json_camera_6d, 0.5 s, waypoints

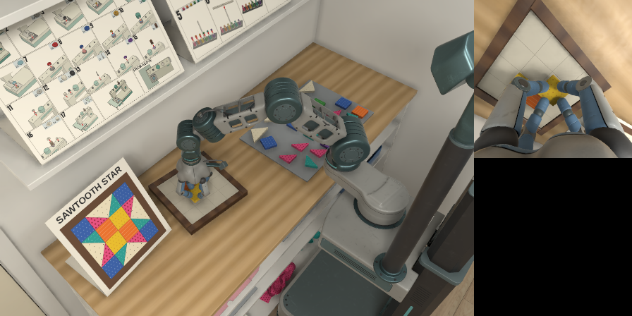R -137 106 1444, 0 65 76, -75 50 -43, 29, tips 0 -24 158, 24 0 158, 0 25 157, -24 0 158. Base. Camera 1229, -1 -65 -76
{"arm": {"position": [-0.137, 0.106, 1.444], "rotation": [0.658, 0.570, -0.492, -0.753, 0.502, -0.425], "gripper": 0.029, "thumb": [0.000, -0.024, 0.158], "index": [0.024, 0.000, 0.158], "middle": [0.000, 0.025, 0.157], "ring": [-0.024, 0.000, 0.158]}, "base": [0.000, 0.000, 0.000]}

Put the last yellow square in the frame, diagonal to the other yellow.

{"arm": {"position": [-0.139, 0.112, 1.455], "rotation": [0.655, 0.573, -0.492, -0.756, 0.498, -0.425], "gripper": 0.014, "thumb": [0.000, -0.018, 0.156], "index": [0.017, 0.000, 0.155], "middle": [0.000, 0.020, 0.155], "ring": [-0.016, 0.000, 0.155]}, "base": [0.000, 0.000, 0.000]}
